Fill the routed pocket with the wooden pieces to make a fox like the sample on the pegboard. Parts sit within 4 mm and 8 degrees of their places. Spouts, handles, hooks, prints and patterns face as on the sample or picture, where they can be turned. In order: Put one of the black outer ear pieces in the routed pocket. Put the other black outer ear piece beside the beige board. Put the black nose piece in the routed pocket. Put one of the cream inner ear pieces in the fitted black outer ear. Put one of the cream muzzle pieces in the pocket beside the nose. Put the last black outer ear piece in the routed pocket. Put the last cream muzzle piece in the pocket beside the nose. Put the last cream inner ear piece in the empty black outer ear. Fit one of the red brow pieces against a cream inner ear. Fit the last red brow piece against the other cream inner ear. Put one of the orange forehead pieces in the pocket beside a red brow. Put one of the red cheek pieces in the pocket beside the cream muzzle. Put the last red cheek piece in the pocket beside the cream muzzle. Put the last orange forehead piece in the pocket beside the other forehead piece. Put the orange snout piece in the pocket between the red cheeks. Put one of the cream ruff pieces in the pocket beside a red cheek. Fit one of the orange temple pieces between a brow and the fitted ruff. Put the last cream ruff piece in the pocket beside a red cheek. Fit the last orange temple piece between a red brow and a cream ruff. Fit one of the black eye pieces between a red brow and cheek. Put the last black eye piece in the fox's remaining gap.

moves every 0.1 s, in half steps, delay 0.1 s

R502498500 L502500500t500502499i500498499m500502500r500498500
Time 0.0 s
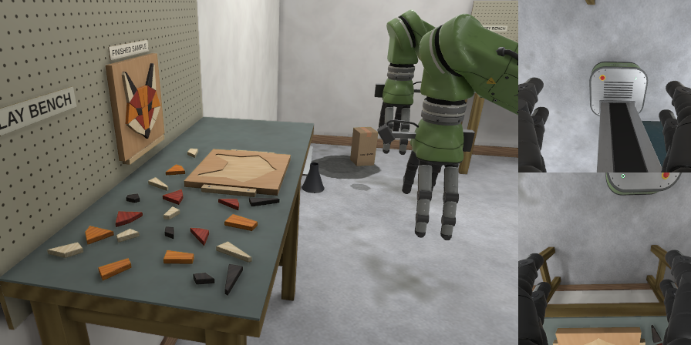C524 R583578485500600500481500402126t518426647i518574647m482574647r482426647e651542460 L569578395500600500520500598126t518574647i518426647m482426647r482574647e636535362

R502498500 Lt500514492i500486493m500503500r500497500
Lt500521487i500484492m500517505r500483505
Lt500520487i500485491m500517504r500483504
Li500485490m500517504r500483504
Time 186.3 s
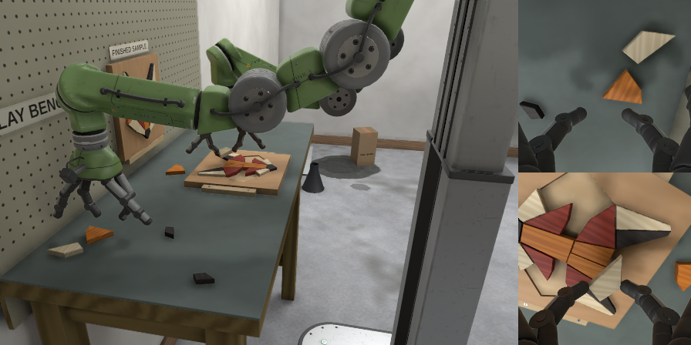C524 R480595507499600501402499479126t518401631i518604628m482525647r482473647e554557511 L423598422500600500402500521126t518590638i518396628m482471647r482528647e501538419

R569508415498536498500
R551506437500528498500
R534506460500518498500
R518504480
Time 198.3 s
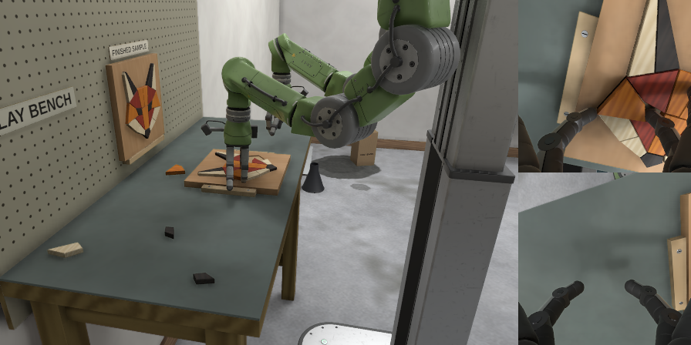C524 R518596567500600500456500410126t518397629i518604628m482531647r482467647e572553515 L486603487495600500493500600126t518592638i518398630m482484648r482556647e540550430

Lt500509493m500493502r500506499
Li500498498m500493502
Lt500505496m500493502r500502500
Lt500503497m500493502r500500501
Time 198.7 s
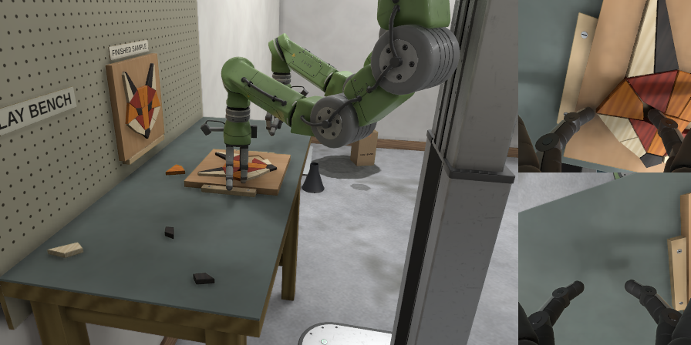C524 R518596567500600500456500410126t518397629i518604628m482531647r482467647e572553515 L486603487495600500493500600126t518600631i518398630m482481648r482561647e540550430

Lm500493502
Lt500502498m500493501r500499500
Lt500500499
Lt500499501
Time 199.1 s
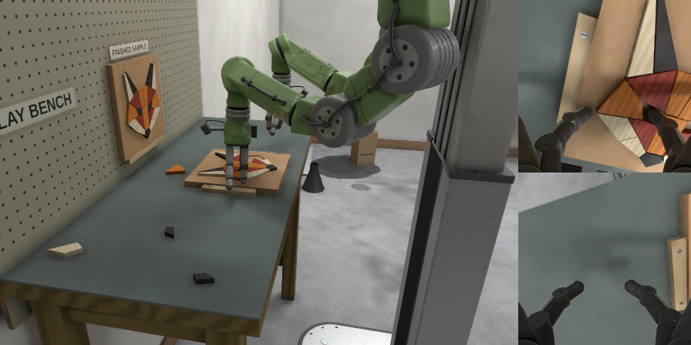C524 R518596567500600500456500410126t518397629i518604628m482531647r482467647e572553515 L486603487496600500493500600126t518603628i518398630m482478649r482561647e540550431

Lt500499501m500494501
Lt500498502m500493501
Lt500499500m500493501
L503500495t500498501i500497497m500486501
L503494495t500498501m500486501
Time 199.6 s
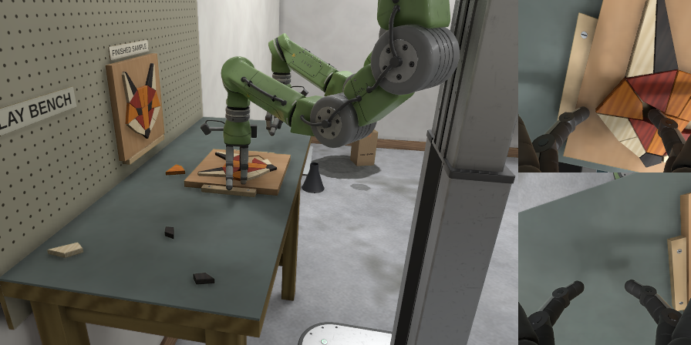C524 R518596567500600500456500410126t518397629i518604628m482531647r482467647e572553515 L486603487496600500493500600126t518601630i518398630m482474649r482561647e540550431

L501486496500498502500t500498501m500486501
L496478493500494502500i500497497m500489499
L486472483500484500500m500492498
L459472454502454500500m500495497
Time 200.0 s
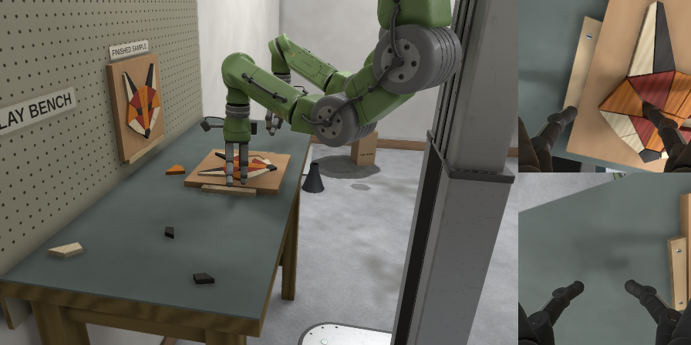C524 R518596567500600500456500410126t518397629i518604628m482531647r482467647e572553515 L485600486495600500490500599126t518599631i518398629m482458649r482561647e540550430

L430476424504422499500m500498498
L408484400506398499500
L397488390504386499500
L397494388503386497500
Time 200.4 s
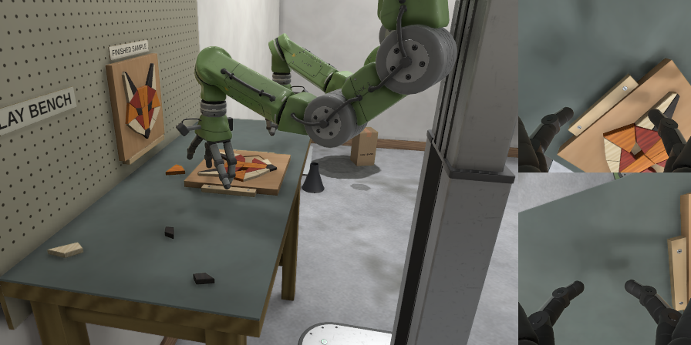C524 R518596567500600500456500410126t518397629i518604628m482531647r482467647e572553515 L470596470496600501437497578126t518599631i518397629m482455647r482561647e536549428

L400496391502390498500
L405500394502392500500
L405500396500392500500
L405502396500392500500
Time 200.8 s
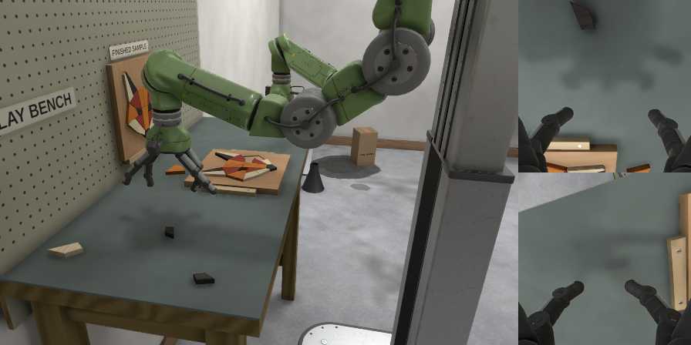C524 R518596567500600500456500410126t518397629i518604628m482531647r482467647e572553515 L449596448498600501401498510126t518599631i518397629m482455647r482561647e525548426

L403502395500392500500
L403504395500392500500
L403504397500394500500
L411506407500402500500
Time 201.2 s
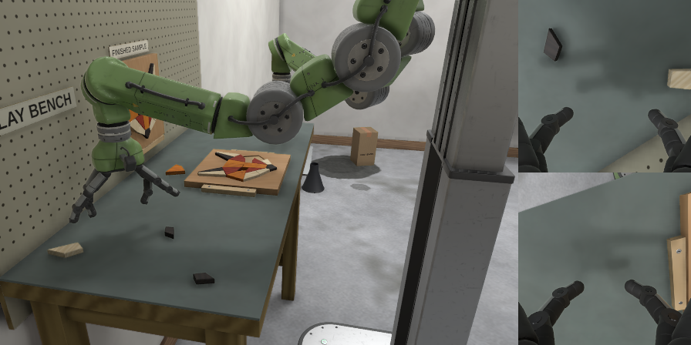C524 R518596566500600500456500410126t518397629i518604628m482531647r482467647e572553515 L429597427500600500421500438126t518599631i518397629m482455647r482561647e508544421

L424506419500416502500
L446504440498438502500
L465500461498458502500
L484498483498478502500
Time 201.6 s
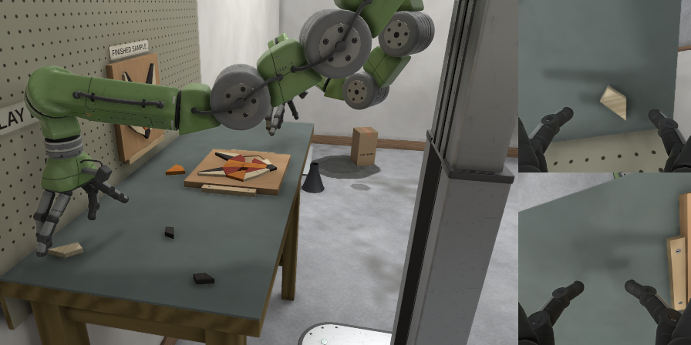C524 R518596566500600500456500410126t518397629i518604628m482531647r482467647e573553515 L415598411501600500464500407126t518599631i518397629m482455647r482561647e493536414

hold
L502500502
hold
Lm500509500r500493500
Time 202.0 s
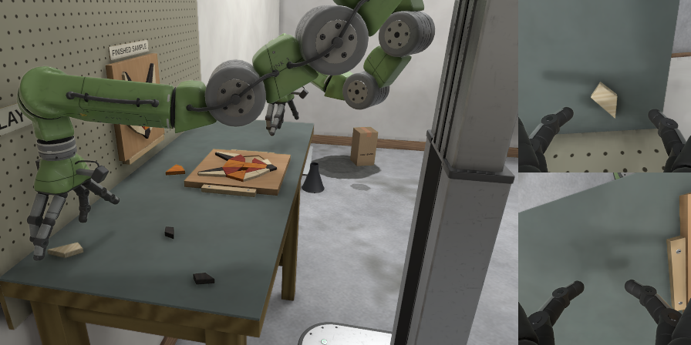C524 R518596566500600500456500410126t518397629i518604628m482531647r482467647e573553515 L414598410500600500470500405126t518599631i518397629m482455647r482561647e491534413

Lm500510500r500484502
Lr500484502
Lr500484501
Lr500488500
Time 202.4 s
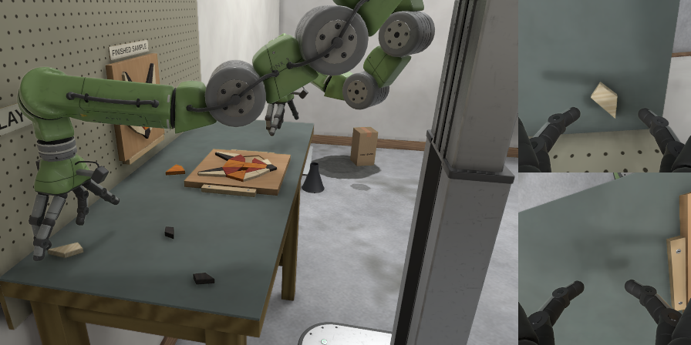C524 R518596566500600500456500410126t518397629i518604628m482531647r482467647e573553515 L414598410500600500470500405126t518599631i518397629m482464647r482547649e491534413

Lr500491499
Lr500494498
Lr500496498
Lr500498499
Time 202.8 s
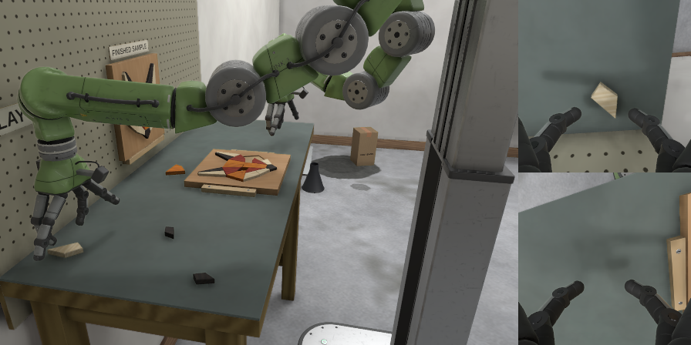C524 R518596566500600500456500410126t518397629i518604628m482531647r482467647e573553515 L414598410500600500470500405126t518599631i518397629m482465647r482535647e491534414

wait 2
L502514500t500497503
L502530500
L502540502
L500536500t500500501
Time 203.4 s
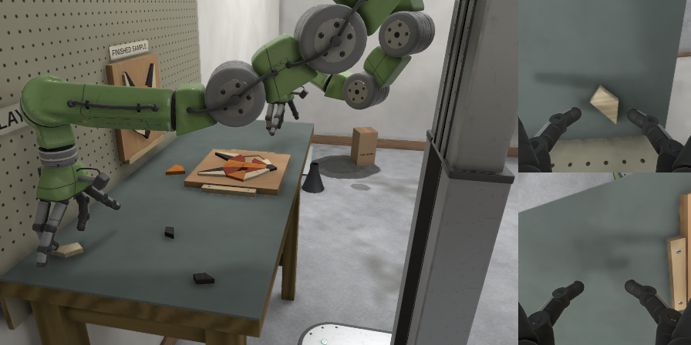C524 R518596566500600500456500410126t518397629i518604628m482531647r482467647e573553515 L414603410500600500470500405126t518597633i518397629m482465647r482535647e491534413

L502528500
L502516500t500501499
L502506500t500503497
Lt500504497
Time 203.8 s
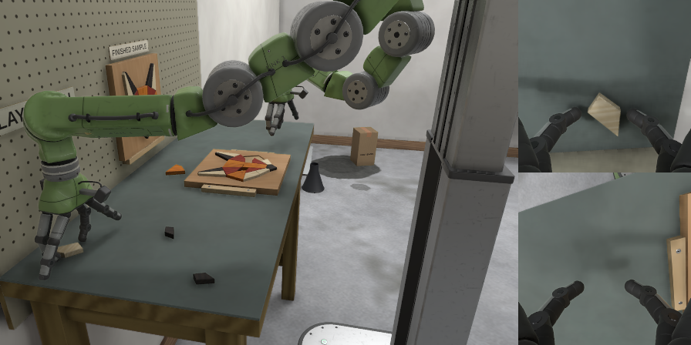C524 R518596566500600500456500410126t518397629i518604628m482531647r482467647e573553515 L413608410500600500470500405126t518597633i518397629m482465647r482535647e490534413

Lt500501499
Lt500500501
Lt500501499i500498498
L504498501
L506498501t500504497
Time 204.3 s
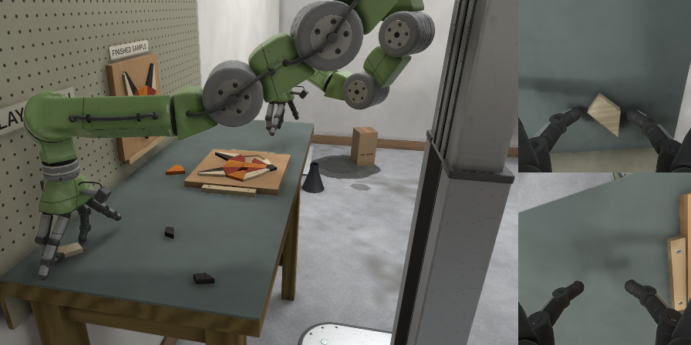C524 R518596566500600500456500410126t518397629i518604628m482531647r482467647e573553515 L413608410500600500470500405126t518600632i518397629m482465647r482535647e490534413

Lt500502498i500498498
hold
Lt500501499i500498498
Lt500501499i500498498
